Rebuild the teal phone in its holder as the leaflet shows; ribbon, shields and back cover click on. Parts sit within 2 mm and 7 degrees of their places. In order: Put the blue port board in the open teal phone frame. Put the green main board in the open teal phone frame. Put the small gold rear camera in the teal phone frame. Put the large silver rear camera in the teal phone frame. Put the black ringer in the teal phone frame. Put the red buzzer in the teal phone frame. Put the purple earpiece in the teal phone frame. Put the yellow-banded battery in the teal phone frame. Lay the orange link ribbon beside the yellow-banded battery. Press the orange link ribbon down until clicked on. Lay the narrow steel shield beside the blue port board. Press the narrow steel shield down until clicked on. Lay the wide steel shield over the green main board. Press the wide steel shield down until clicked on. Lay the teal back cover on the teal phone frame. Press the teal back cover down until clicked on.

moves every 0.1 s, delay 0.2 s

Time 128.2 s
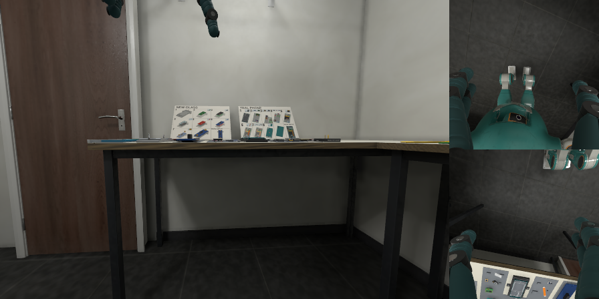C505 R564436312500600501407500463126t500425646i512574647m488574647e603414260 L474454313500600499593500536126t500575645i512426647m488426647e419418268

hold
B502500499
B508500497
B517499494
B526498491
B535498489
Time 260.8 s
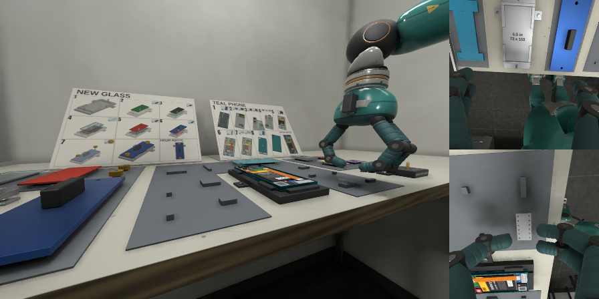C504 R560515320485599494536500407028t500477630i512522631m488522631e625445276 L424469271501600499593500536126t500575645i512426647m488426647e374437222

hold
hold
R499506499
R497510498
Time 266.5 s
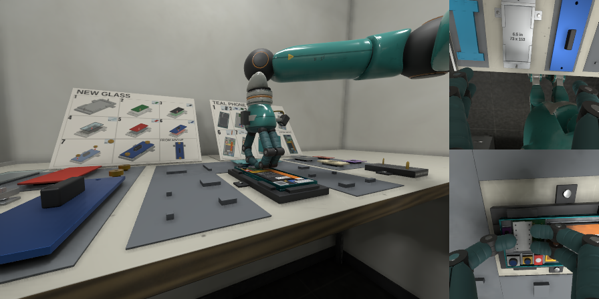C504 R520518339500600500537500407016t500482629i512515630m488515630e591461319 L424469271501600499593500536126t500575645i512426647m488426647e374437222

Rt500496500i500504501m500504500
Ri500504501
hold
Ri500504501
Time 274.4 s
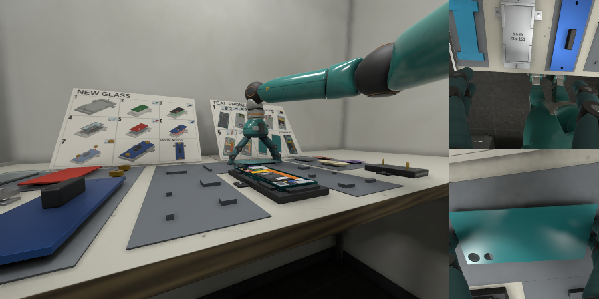C504 R526521379501600501596499529126t500407634i512589637m488589637e578468325 L424469271501600499593500536126t500575645i512426647m488426647e374437222

R501500500
R501497500t500509505i500495503m500494503
R501493501t500509505i500494503m500494503
R501488501
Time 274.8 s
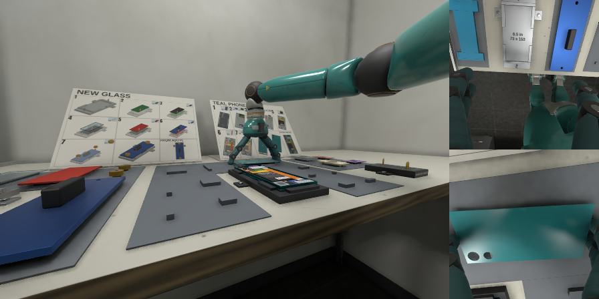C504 R526520379501600501596499529126t500410636i512586639m488587639e577468325 L424469271501600499593500536126t500575645i512426647m488426647e374437222

R500486500
R500487499e499492500
R500492500e500493499
hold
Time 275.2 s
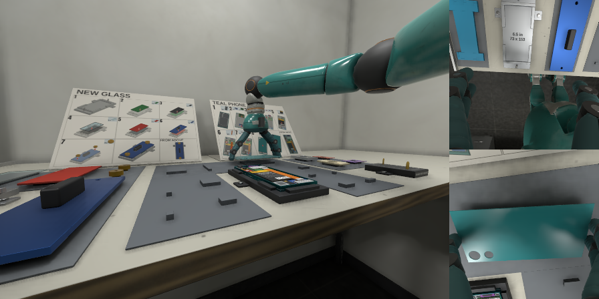C504 R526516379502600501596498529126t500411637i512586639m488586639e577466325 L424469271501600499593500536126t500575645i512426647m488426647e374437222

hold
hold
R499495494500504500500
R498490486500509500500
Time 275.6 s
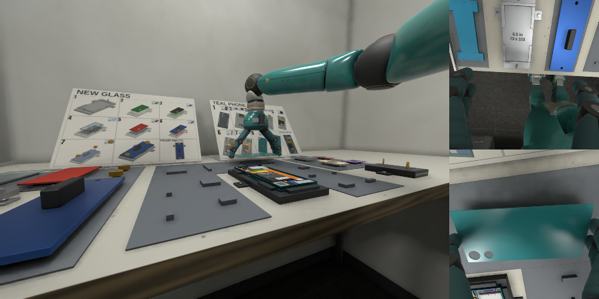C504 R526515379502600501596498529126t500411637i512586639m488586639e577464325 L424469271501600499593500536126t500575645i512426647m488426647e374437222

R498489475500517500500
R497492465500525500500
R497496457500534500500
R496499453500540501500
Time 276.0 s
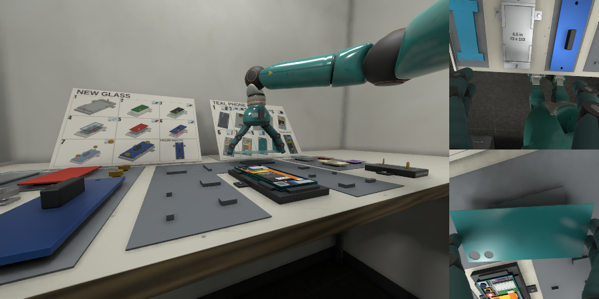C504 R526511371502600501599498511126t500411637i512586639m488586639e580463324 L424469271501600499593500536126t500575645i512426647m488426647e374437222

R496500453499543501500
R496500454499544501500
R496500454500544500500i500494503m500493503e514491491
R496500453500542500500
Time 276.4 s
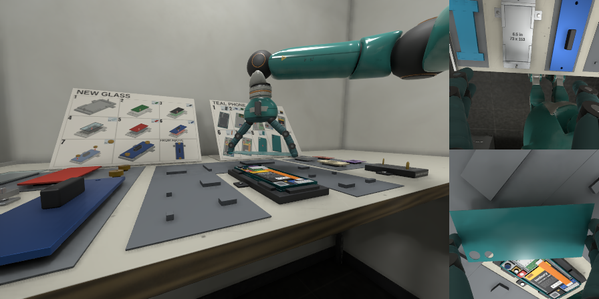C504 R524510352501600500589499454126t500411637i512586639m488586639e589461320 L424469271501600499593500536126t500575645i512426647m488426647e374437222

R496501455500537501500
R496503462499529501500
R497504472499520500500
R498505481499512500500
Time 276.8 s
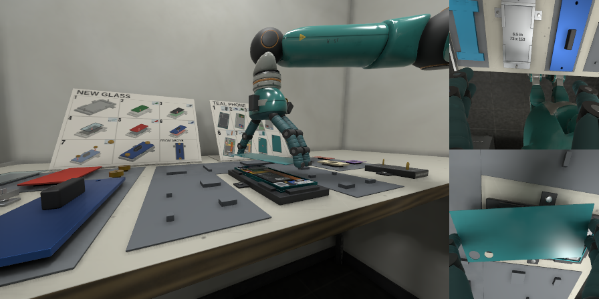C504 R522511332500600501550501413126t500411637i512586639m488586639e595458316 L424470271501600499593500536126t500575645i512426647m488426647e374437222

R499504490
Rt500506503
hold
hold
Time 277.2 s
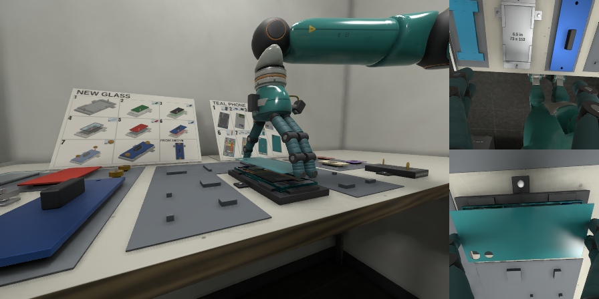C504 R522513325500600500536500407126t500411637i512586639m488586639e595458316 L424470271501600499593500536126t500575645i512426647m488426647e374437222

R500505500
R500509500
R500510500
R500508500
hold
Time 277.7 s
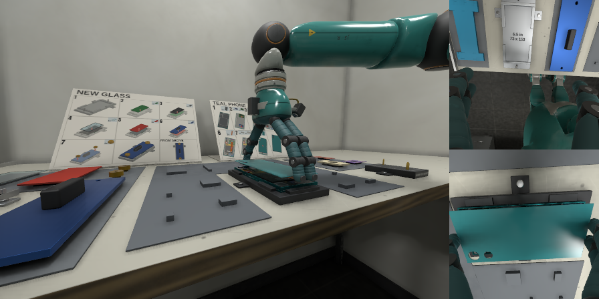C504 R522515325500600500536499407126t500410636i512586639m488585639e596459316 L424470271501600499593500536126t500575645i512426647m488426647e374437222

R500501500500501500500
hold
hold
R499500500t500509505i500493503m500492504
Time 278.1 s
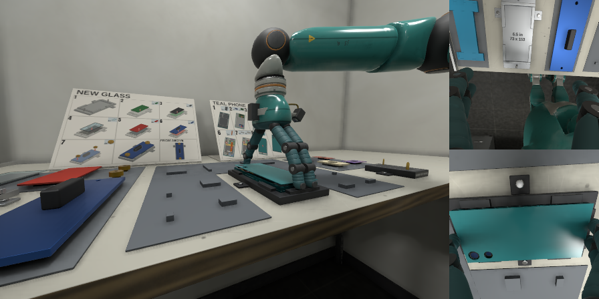C504 R522517325500600500536500407126t500410636i512586639m488585639e596460316 L424470271501600499593500536126t500575645i512426647m488426647e374437222

Rt500510505i500492504
Rt500503502i500498501m500497501
Rt500499499i500501499m500501499
Rt500497498i500503498m500503498
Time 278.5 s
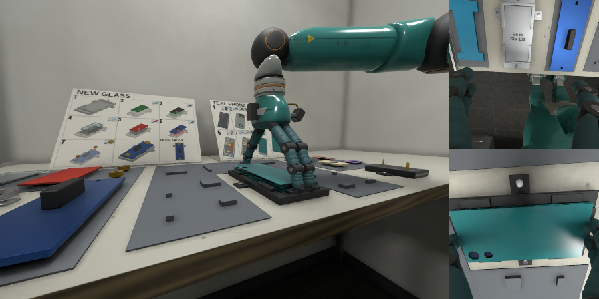C504 R521517325500600500535500406126t500411636i512585639m488585639e595460316 L424470271501600499593500536126t500575645i512426647m488426647e374437222

Rt500496497i500504497m500504497
hold
Rt500499499i500504497
Rm500502499
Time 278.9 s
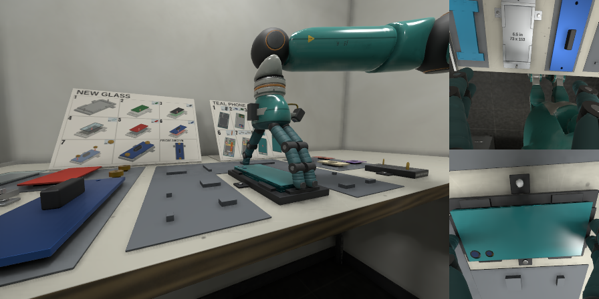C504 R521517325500600500535500406126t500407634i512589637m488588637e595460316 L424470271501600499593500536126t500575645i512426647m488426647e374437222

Rm500502499
R500496500
R500492500
R500490500
R500490500
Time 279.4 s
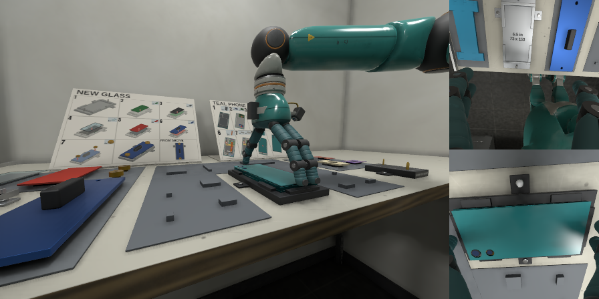C504 R521515325500600500535500406126t500407633i512592635m488591635e595460316 L424470271501600499593500536126t500575645i512426647m488426647e374437222

R500493500
hold
hold
hold
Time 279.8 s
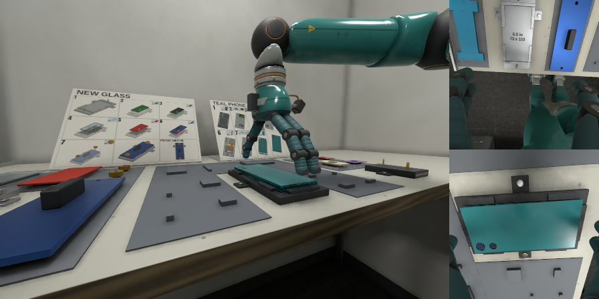C504 R521512325500600500535500406126t500407633i512592635m488591635e595458316 L424470271501600499593500536126t500575645i512426647m488426647e374437222

R500499500t500509507i500492506m500492506
R500498500t500513509i500488508m500489508
R500498501t500513509i500488508m500488508
R499500502t500513507i500488507m500488507
R499502502t500503502i500498501m500497502
R500504501t500518506i500487505m500486505
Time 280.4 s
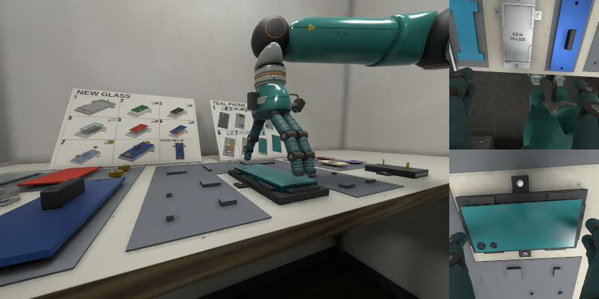C504 R521512325500600500535500406126t500417641i512582641m488583642e595458316 L424470271501600499593500536126t500575645i512426647m488426647e374437222

Rt500501501i500497502m500496502
R500503500i500499501
R500505500t500496499i500497502m500499501
R500508499t500516504i500483505m500484504
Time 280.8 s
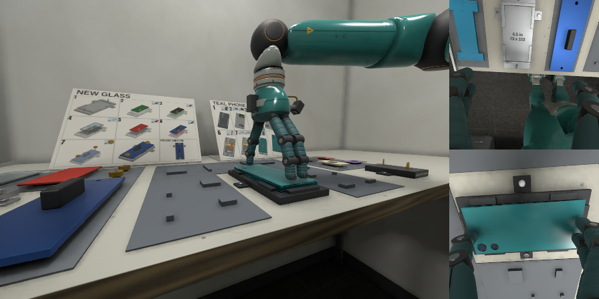C504 R521513326500600500535500406125t500430647i512573646m488571647e595459316 L424470271501600499593500536126t500575645i512426647m488426647e374437222

R500509500t500501500i500499501m500501500
R501512500m500501500
R501515500i500502499
R501517499m500501500
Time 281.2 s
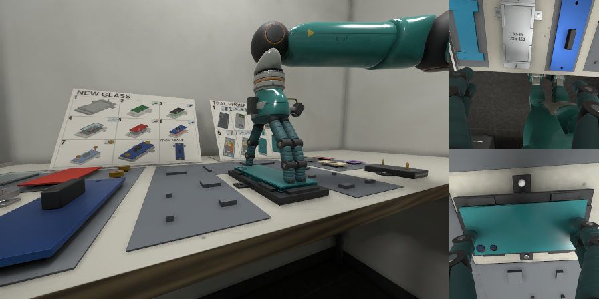C504 R521514326500600500535500406126t500428646i512571647m488571647e595459316 L424470271501600499593500536126t500575645i512426647m488426647e374437222

R501518499t500498499
R501517499
R501511499e500500500 Le500500499
R501505498
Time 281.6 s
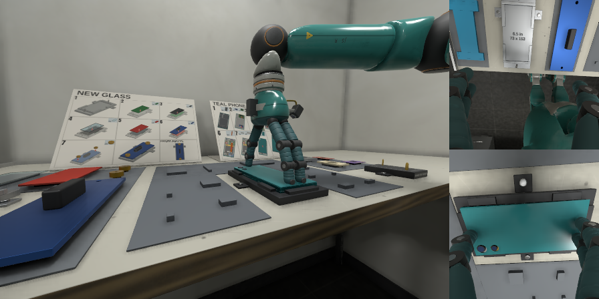C504 R521514326500600500535500406126t500427646i512574646m488574646e595460317 L424470271501600500593500536126t500575645i512426647m488426647e374437222

R501499499i500499501
R501492500t500498500
R501485500
R500482500t500500501
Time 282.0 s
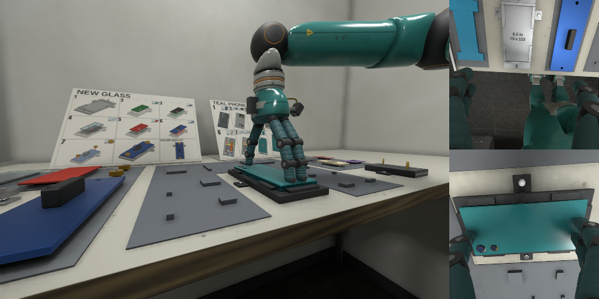C504 R521513326500600499535499406126t500426645i512573646m488573647e595458316 L424469271501600499593500536126t500575645i512426647m488426647e374436222

R499488500
Rt500502500
R500500500m500499500
hold
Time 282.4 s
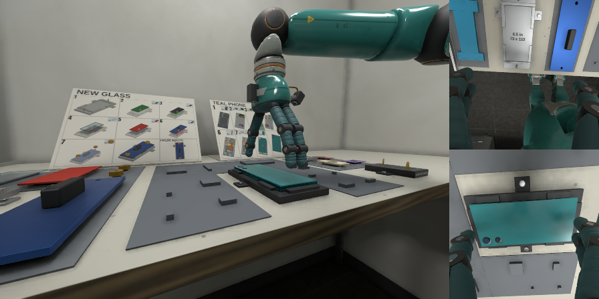C504 R521507326500600500535500406126t500425646i512573647m488574647e595456316 L424469271501600499593500536126t500575645i512426647m488426647e374436222

R500499500t500495498i500505498m500505498
R500493499t500486492i500514492m500514492
R501485498i500514492
R502476495
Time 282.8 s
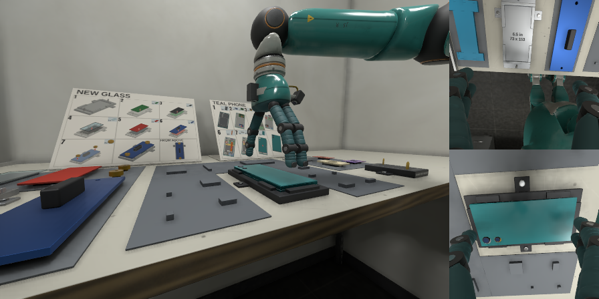C504 R521507326500600500535500406126t500426645i512573647m488573647e595456316 L424469271501600499593500536126t500575645i512426647m488426647e374436222

R504469491
R506464484t500498499
R509463477m500501499
R510467474
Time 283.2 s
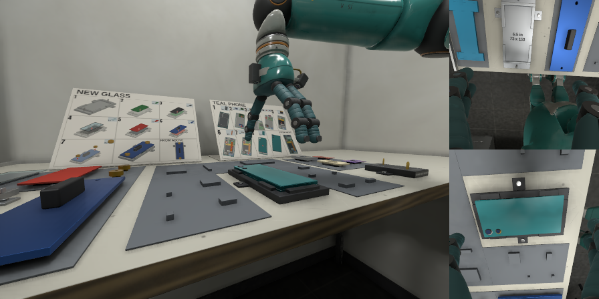C504 R522498323500600500535500406126t500413638i512587639m488586639e595453315 L424469271501600499593500536126t500575645i512426647m488426647e374436222

R510473476e507485490
R508481481
R505487486
R502494493
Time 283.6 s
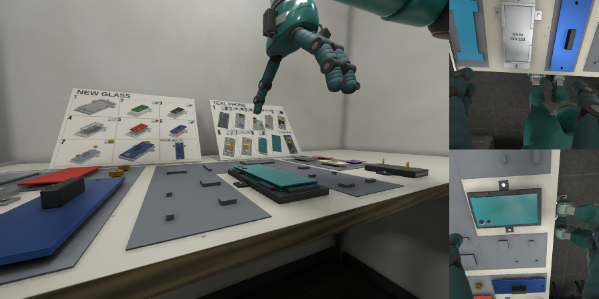C504 R526483313500600500535500406126t500412637i512587639m488587639e598446311 L424469271501600499593500536126t500575645i512426647m488426647e374436222

hold
R500500500
hold
hold
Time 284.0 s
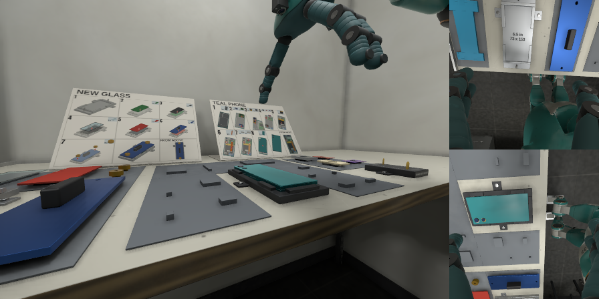C504 R528480309500600500535500406126t500412637i512587639m488587638e598445310 L424469271501600499593500536126t500575645i512426647m488426647e374436222

hold
hold
hold
hold
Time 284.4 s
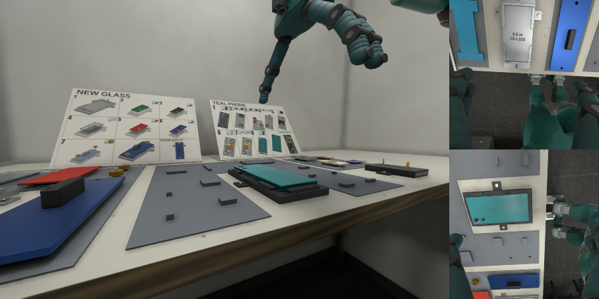C504 R528480309500600500535500406126t500412637i512587639m488587638e598445310 L424469271501600499593500536126t500575645i512426647m488426647e374436222

hold
hold
hold
hold
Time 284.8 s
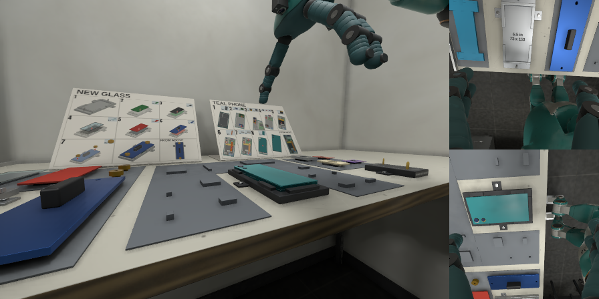C504 R528480309500600500535500406126t500412637i512587639m488587638e598445310 L424469271501600499593500536126t500575645i512426647m488426647e374436222

done
